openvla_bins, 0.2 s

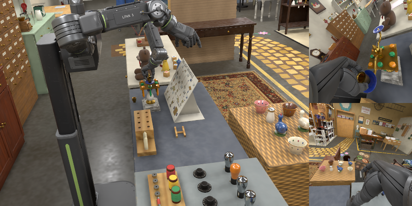R 130 -222 1144, 23 55 80, 94 10 -34, 53, tips 12 -5 104, 12 84 105, 5 37 62, -8 34 55, -18 33 50. L -30 -147 1820, 6 89 46, 79 24 -57, 21, tips 13 -23 104, 21 -57 105, 5 -55 105, -9 -36 47, -18 -35 43. Base. Camera 961, -7 -89 -46

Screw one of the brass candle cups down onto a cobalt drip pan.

128 128 128 128 128 128 167 128 128 128 128 128 128 128 128 128 128 128 128 128 128 128 128 127 128 128 128 128 18 127 129 129 128 128 128 128 128 128 128 128 128 128 128 128 128 128 128
